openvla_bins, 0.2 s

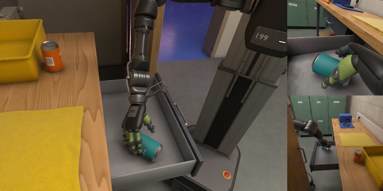R 5 154 645, 35 84 41, -50 54 -67, 83, tips 16 -2 114, 25 98 111, 6 102 115, -11 100 111, -29 95 92. Camera 1284, 7 -75 -66

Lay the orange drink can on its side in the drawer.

130 114 116 132 133 121 255 128 128 128 128 128 128 128 128 128 128 129 127 128 128 128
